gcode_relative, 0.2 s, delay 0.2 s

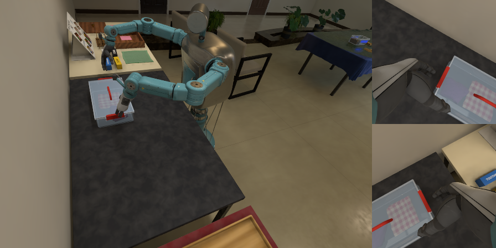R 642 -259 171, -2 77 -64, 46 -56 -69, 88, tips 15 -5 124, 24 98 125, 6 99 126. L 634 187 175, 1 -77 -64, -45 -58 68, 89, tips 15 5 124, 24 -99 126, 7 -99 125. Base. Camera 702 1036 850, -36 -62 -69, -91 39 12

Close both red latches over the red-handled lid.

T1 G91 G1 X-6.4 Y-6.3 Z18.5 A-3.2 B-3.1 C6.4 S87.7
T2 G91 G1 X-6.3 Y5.7 Z18.3 A3.2 B-3.1 C-6.4 S88.0
